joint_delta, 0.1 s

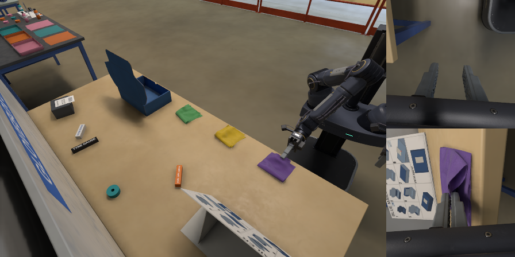R joints -51 68 -57 112 12 -41 118, 625 -150 828, 95 -10 -31, -31 3 -95, 2. L joints -12 26 -1 88 -20 71 -76, 486 178 912, 0 0 -100, -100 9 0, 36. Torso joints 388. Base. Camera 1358 -26 1675, -52 -49 -70, -64 76 -6

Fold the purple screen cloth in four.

R500510503507507484505498 L500501500501500498500500 T501 B500500500
